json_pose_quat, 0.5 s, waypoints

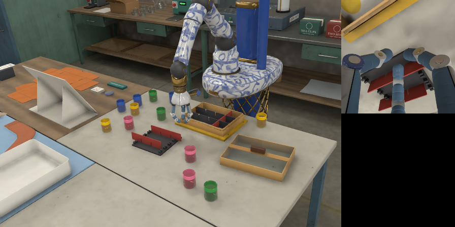R 513 67 87, -1 0 -100, 84 55 -1, 20, tips 0 -18 146, 15 9 147, -15 9 146. Base. Camera 1557 1038 887, -62 -62 -47, -68 73 -8
{"arm": {"position": [0.513, 0.067, 0.087], "rotation": [0.005, -0.476, -0.880, 0.003], "gripper": 0.020, "thumb": [0.000, -0.018, 0.146], "index": [0.015, 0.009, 0.147], "middle": [-0.015, 0.009, 0.146]}, "base": [0.000, 0.000, 0.000]}

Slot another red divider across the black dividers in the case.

{"arm": {"position": [0.589, 0.018, 0.078], "rotation": [0.003, -0.667, -0.745, 0.005], "index": [0.015, 0.008, 0.147]}}
